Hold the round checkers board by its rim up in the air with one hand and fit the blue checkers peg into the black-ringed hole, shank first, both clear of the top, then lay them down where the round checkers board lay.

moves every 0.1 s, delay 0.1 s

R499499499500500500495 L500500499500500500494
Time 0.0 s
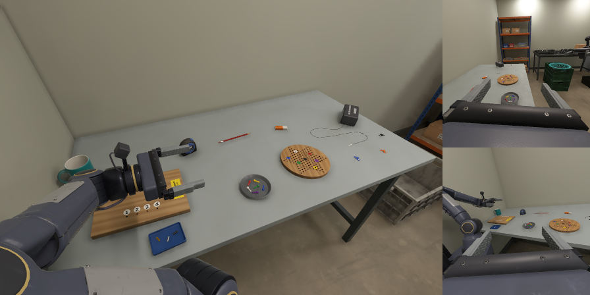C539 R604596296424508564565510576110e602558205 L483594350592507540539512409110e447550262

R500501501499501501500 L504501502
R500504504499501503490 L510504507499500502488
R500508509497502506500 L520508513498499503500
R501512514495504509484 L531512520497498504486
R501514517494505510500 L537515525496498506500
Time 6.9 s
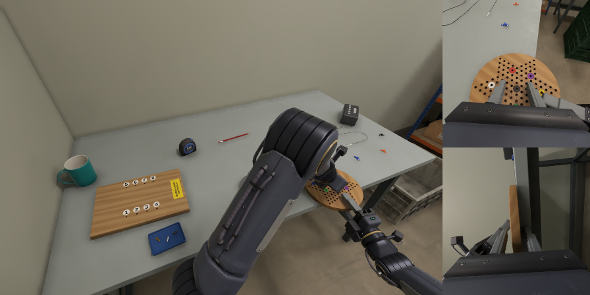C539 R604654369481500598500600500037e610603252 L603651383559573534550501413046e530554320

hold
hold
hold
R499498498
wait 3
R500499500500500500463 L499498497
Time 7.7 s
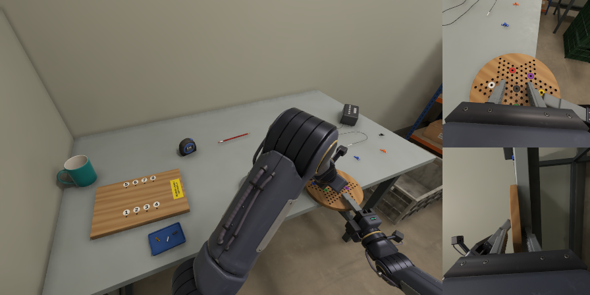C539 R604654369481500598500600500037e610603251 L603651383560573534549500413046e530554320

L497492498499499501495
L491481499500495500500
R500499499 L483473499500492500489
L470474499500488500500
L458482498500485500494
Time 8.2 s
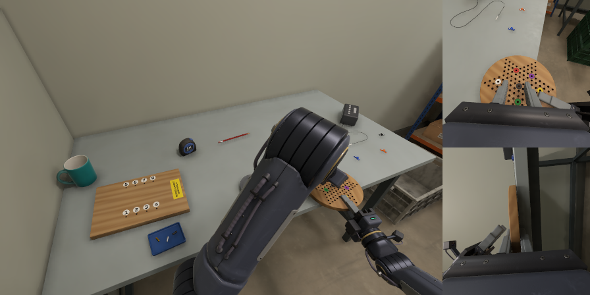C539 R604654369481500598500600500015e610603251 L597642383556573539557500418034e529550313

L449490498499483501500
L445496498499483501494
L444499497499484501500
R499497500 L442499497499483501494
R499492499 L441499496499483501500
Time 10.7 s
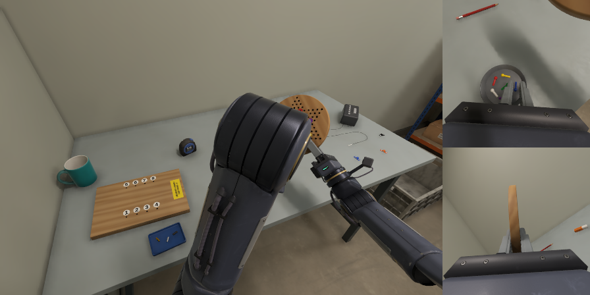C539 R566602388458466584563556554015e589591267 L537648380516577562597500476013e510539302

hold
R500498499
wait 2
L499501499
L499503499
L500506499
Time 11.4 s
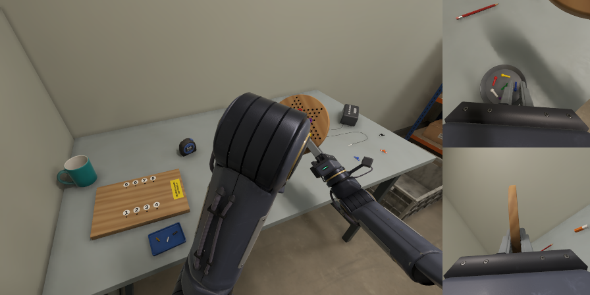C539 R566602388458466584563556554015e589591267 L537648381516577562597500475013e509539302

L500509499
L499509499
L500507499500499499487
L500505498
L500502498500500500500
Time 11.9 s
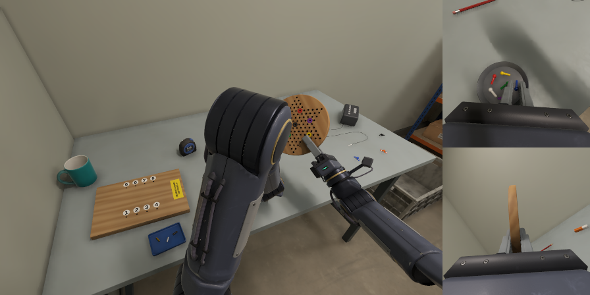C539 R566602388458466584563556554015e589591267 L537653381516576563597500476013e507540310

L500500499
hold
hold
hold
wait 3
L499495498
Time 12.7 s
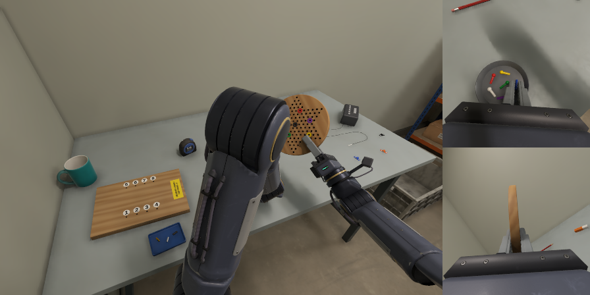C539 R566602388458466584563556554015e589591267 L537654381516577562597500476007e507541311

L499491498500501501500
L499487498499502502500e506497481
L499485498499503503500e525499467
L500481499499503502500e550506452
L502472500499504503500e563517443
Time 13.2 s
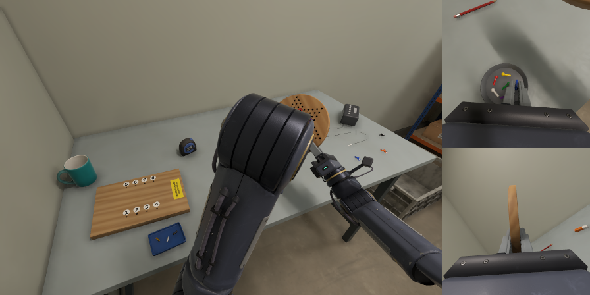C539 R566602388458466584563556554015e589591266 L537648380515578560596502473007e511539302

L502460501499507505500e556523444
L499452498497509508500e537521455
L498447498496510509500e519514470
L498446498496510509500e508507482
L498446498496511509500e501502491
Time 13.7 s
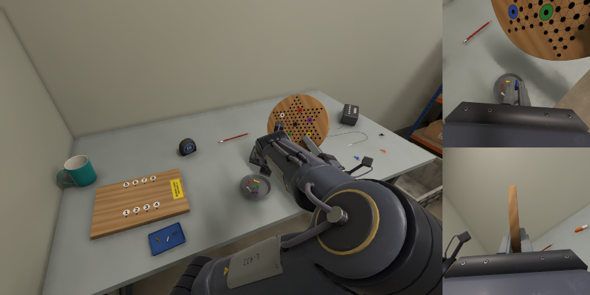C539 R566602389458466584563556554015e589591267 L537624380515583555590512458007e533548276

L498446498496511509500
L498445499496510509500
L499447500496510508500
L500450501496511508500
L503457504495511508500
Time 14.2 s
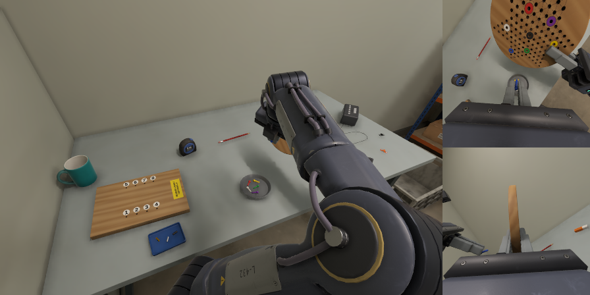C539 R566602388458466584563556554015e589591267 L537595380511588546577522440007e531547273

L512471511495511509500
L521488518496511509500
L527503523497510508500
L528512524497510507500
L525515521497509506500
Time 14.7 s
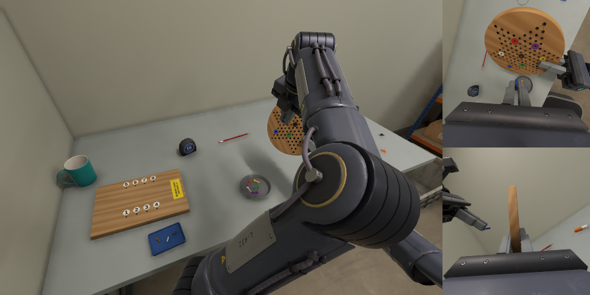C539 R566602388458466584563556554015e589591267 L547587388503593537558528424007e532547288

L519514516498507504500
L513510510499505503500
L507506505
L504502502500501500500
L501500500
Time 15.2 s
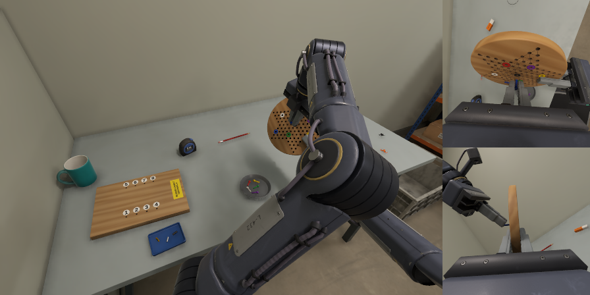C539 R565602388458466584563556554015e589591266 L555593395500594534549529418007e538552300

L500500499
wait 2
L500499499
hold
L501499499
L502500499501500500500
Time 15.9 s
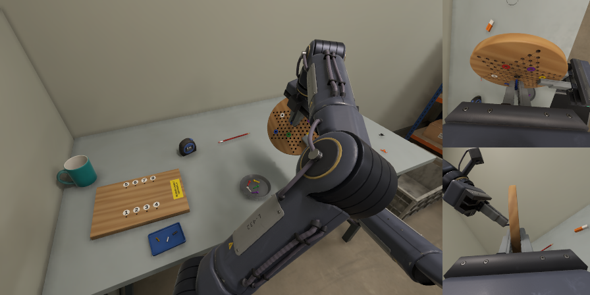C539 R566602388458466584563556554015e589591267 L556593396501594534549529418007e538552301

L502501500
L502501500
L502501501
L502501501
L502501500
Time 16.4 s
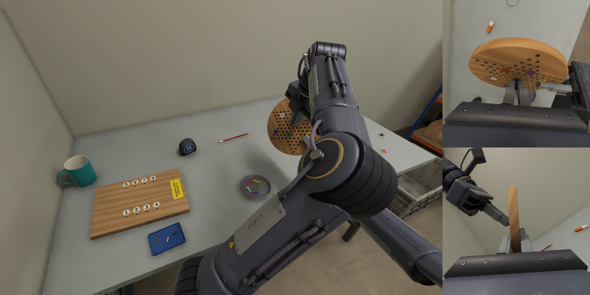C539 R566602388458466584563556554015e589591267 L557594397500594534549530418007e539553301

hold
L500500499
hold
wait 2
L500499498502500498500
L500499499503501495500
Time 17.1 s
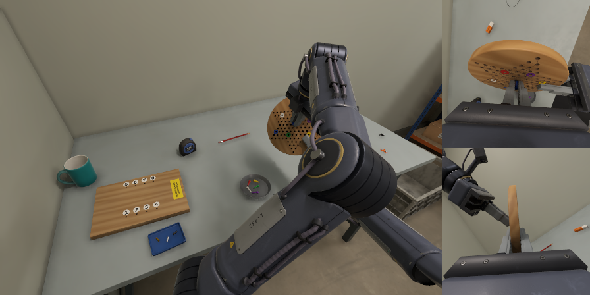C539 R565602388458467584563556554015e589591266 L558595397501594534549530418007e539554302

L501498499505504491500
L501498499507505488500
L501499499509505486500
L501499499508504487500
L502500500506503490500
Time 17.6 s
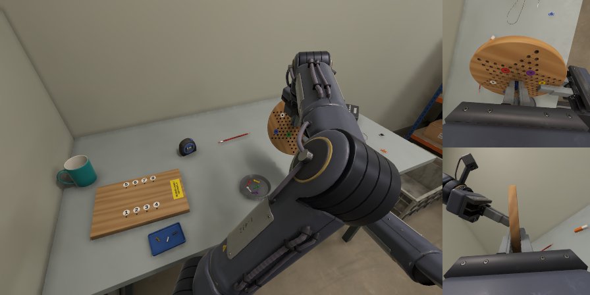C539 R566602388458466584563556554015e589591267 L558595398519588543549530418007e532547295

L503501501504502494500
L503502501502501497500
L503501501
L503501501
L503501501
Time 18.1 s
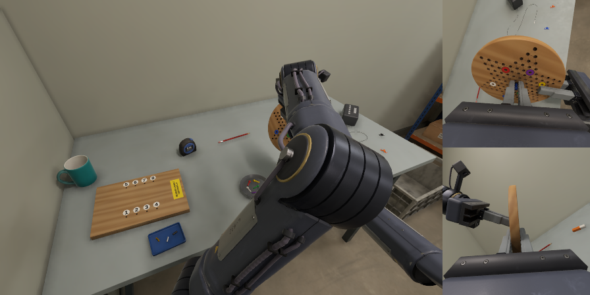C539 R566603389459468585564557552015e589591266 L559595398530583548549530418007e527544293

hold
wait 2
L501500500
L500499499
L498497497
L497496496500501500515
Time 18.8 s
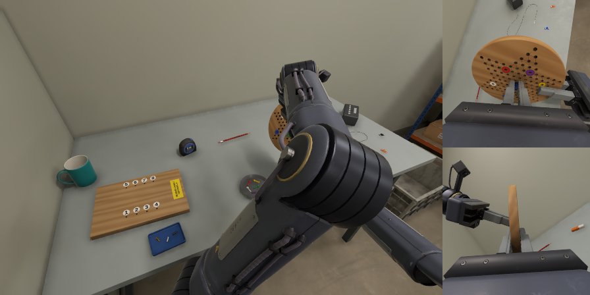C539 R566603389459468585564557552015e589590266 L560596399530583548549530418007e527544293

L497497496
L498497497500500500500
L499498497
hold
hold
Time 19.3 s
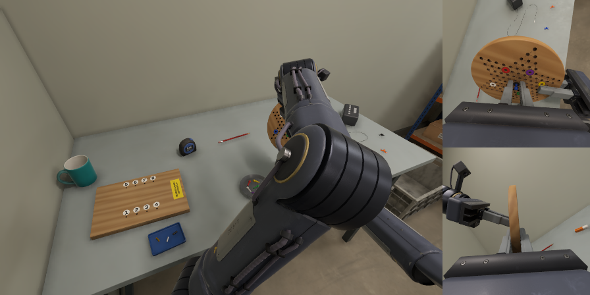C539 R565602388458466584563556554015e589591267 L558594398530583548549530418021e526544292

hold
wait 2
L496496496
R500498498 L494494493500500499503
R503502496500501502500 L495494490
R507507495498501505500 L499498488499500498506
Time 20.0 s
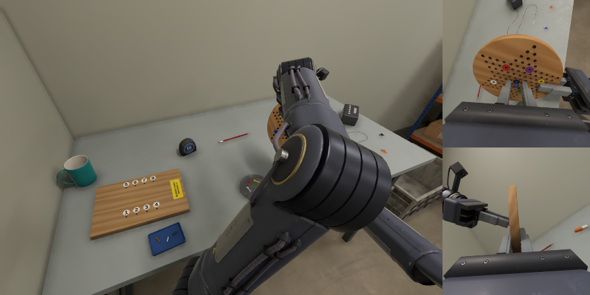C539 R566602388458466584563556554015e589591267 L557593396530582548549529418022e525543291

R514515492495501509500 L510508489499500497500
R520522489492501512500 L521517491498501495503
R524526487490501513500 L529524492497501494500
R525528487489501514500 L531527493498501494503e513506505
R525529486489502515500 L533529492498501493500
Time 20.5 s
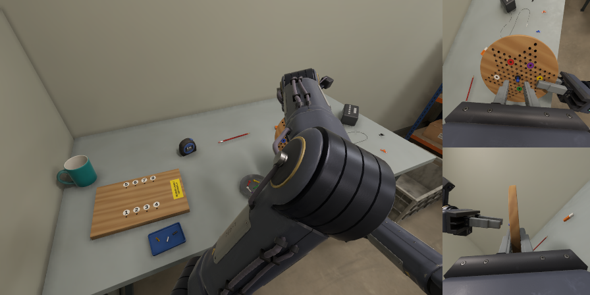C539 R574612384465471589553572544015e595592262 L565600392537582545550523417031e525543289

R525530486490502515500 L533529492497501493504
R524528487490501515500e510505492 L531528492497500493500
R525529487489501515500e510504491 L532529492498500493503
R525528486490502514500 L531529492498501493500
R525529486490502514500 L531531492497501493503
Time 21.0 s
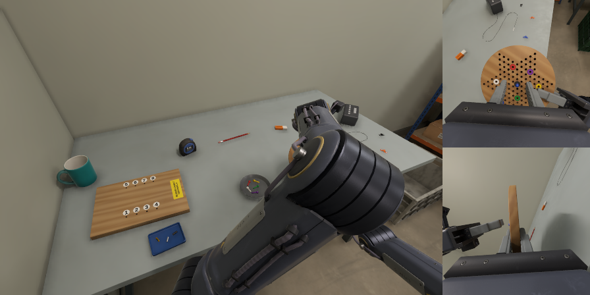C539 R590631376476484596528593522015e604596255 L585618388548578540552511415041e532548295

R524530486490502514500 L531530492497501493500
R524530486490502514500 L530530492498501494500
R521527488491502513500 L526529492498501494500e513512514
R515523491493501510500 L520527494499501495500e511512514
R508517494497500506500 L511524496499500497500e507509514
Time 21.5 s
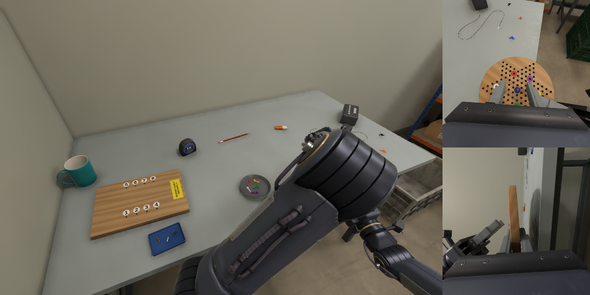C539 R601646370481497598505600504015e608599251 L599634385557574535551502414044e537552301

R504513497499500502500 L505522498e505508513
R501509498 L501518499e504507511
R500508499 L500515499e503506509
R500504499 L499509498e503504506
R500501499 L499505498e503503503
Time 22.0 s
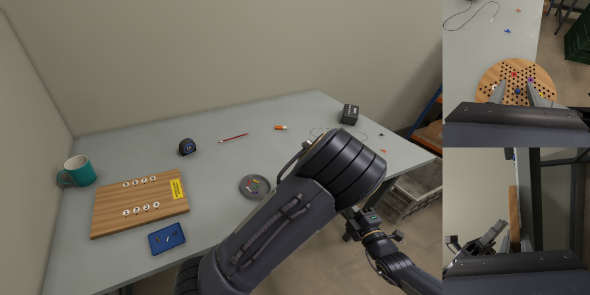C539 R604654369482500598500600500015e609603251 L603645384559573535551500414044e539556307

L499501499
hold
hold
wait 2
R499498499500500500529 L500501499
L500503499
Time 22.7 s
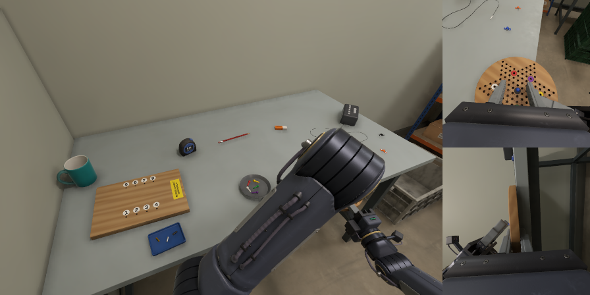C539 R604655369482500598500600500015e610604252 L602647384559573535551500414044e540556308

L500506499
L499508498
L499508499
L499506499
L500503499
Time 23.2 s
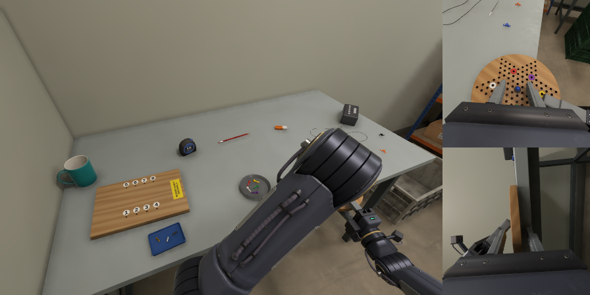C539 R604654369482500598500600500044e610603252 L603651384559573535551500414044e540557310

L499503500
L497503506500501500500
R500500499 L494503513
R501500497 L490503524
R502499493 L487503530
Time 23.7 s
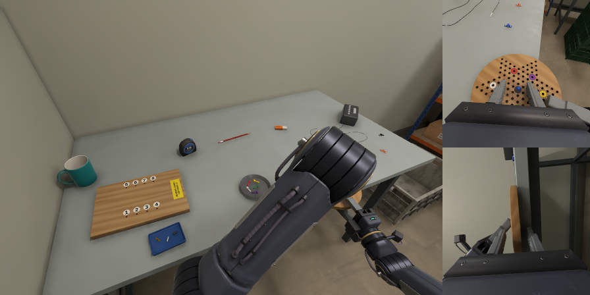C539 R604655369482500598500600500044e610604252 L602651387560572535550500414044e540558313

R505499486 L484503535500499500500e503514520
R506499481 L484503536e502515521
R508499478 L484503535500500500500e501515523
R509499477 L484503536501500500500e500516524
R508499478 L485503536e499517524
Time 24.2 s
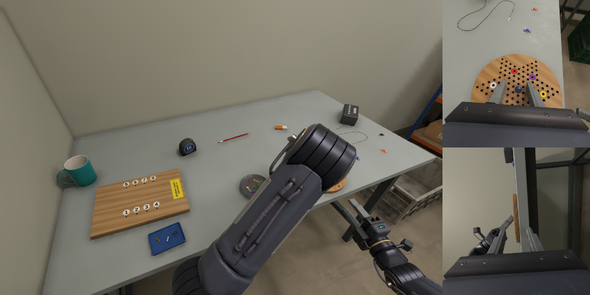C539 R607655361482500598500600500044e613601246 L595651405560572535550500414044e540564323

R507499479 L485503535500500500500e499519524
R506499482 L484503535e498520523
R505499487 L485503534501499500500e497520523
R502499493 L487503528e497517519
R500499497 L490503520500499500500e499514514
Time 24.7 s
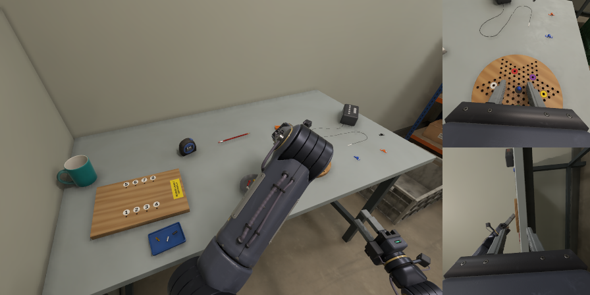C539 R611654351482500598500600500044e616598239 L588651424561571536550500414044e538572335

L494503511
hold
hold
hold
L498498500
L498492499500500501518
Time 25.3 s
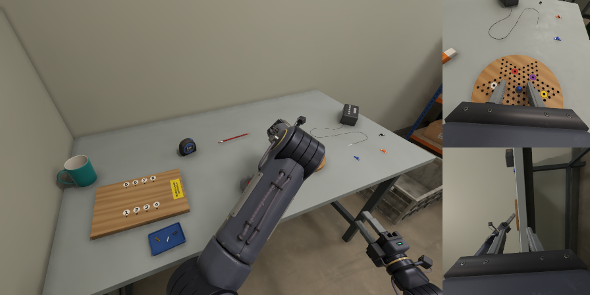C539 R611654350482500598500600500044e616598239 L586651429561570536551500414044e537575338

L497478497
L495467495500500500538
R499499499 L490460492
L484455489500500500531
L481455487e488475482
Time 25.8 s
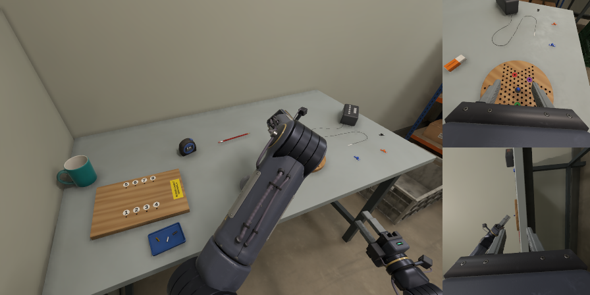C539 R611655350482500598500600500044e616597238 L583639427561571536551500414074e534568334

L482460488e490480484
L487470491
L492482495
L496491497
hold
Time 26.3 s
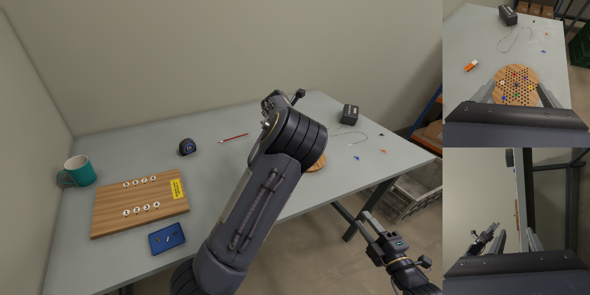C539 R611654350482500598500600500044e616598239 L576620422561570536551500414090e528557326

L500499499
hold
hold
hold
hold
